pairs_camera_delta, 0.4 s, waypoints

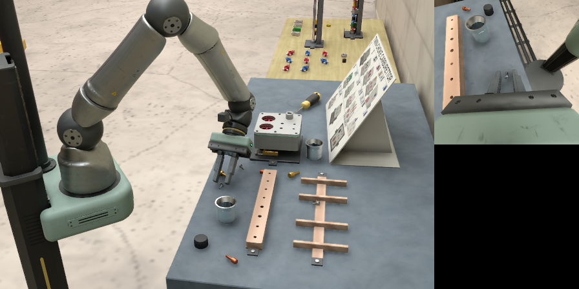R 13 92 1372, -25 93 -26, -92 -15 36, 23. Base. Camera 746, -4 -88 -47

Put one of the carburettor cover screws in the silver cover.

position x=+0 y=+7 z=+4 rotation rx=+0.0 ry=-0.2 rz=-0.4 | base forward=+0 left=+0 turn_left=+0.0
